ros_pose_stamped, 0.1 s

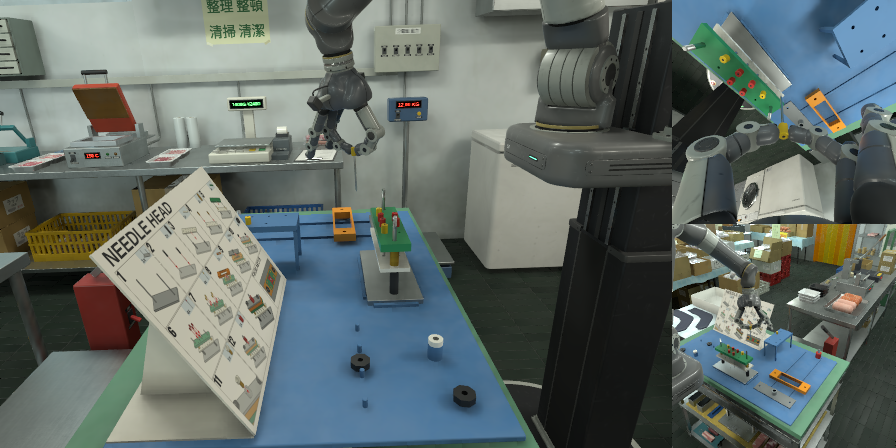R 506 -11 277, -15 -17 -97, 74 -67 0, 9, tips 0 -18 158, 30 107 171, 0 14 160, -30 100 173. Base. Camera 541 902 458, 1 -94 -35, -100 0 -3
pose: {position: {x: 0.5060, y: -0.0114, z: 0.2770}, orientation: {x: 0.907, y: 0.405, z: -0.105, w: 0.049}}
gripper: {position: 0.0086}
thumb: {thumb_x: 0.0000, thumb_y: -0.0176, thumb_z: 0.1578}
index: {index_x: 0.0303, index_y: 0.1066, index_z: 0.1710}
middle: {middle_x: 0.0000, middle_y: 0.0144, middle_z: 0.1602}
ring: {ring_x: -0.0303, ring_y: 0.0997, ring_z: 0.1734}
base: {forward: 0.0000, left: 0.0000, turn_left: 0.000}

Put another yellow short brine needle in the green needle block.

pose: {position: {x: 0.4590, y: -0.0034, z: 0.2627}, orientation: {x: 0.911, y: 0.393, z: -0.112, w: 0.047}}
gripper: {position: 0.0000}
thumb: {thumb_x: 0.0000, thumb_y: -0.0143, thumb_z: 0.1563}
index: {index_x: 0.0303, index_y: 0.1065, index_z: 0.1710}
middle: {middle_x: 0.0000, middle_y: 0.0093, middle_z: 0.1577}
ring: {ring_x: -0.0303, ring_y: 0.0998, ring_z: 0.1734}
base: {forward: 0.0000, left: 0.0001, turn_left: 0.000}
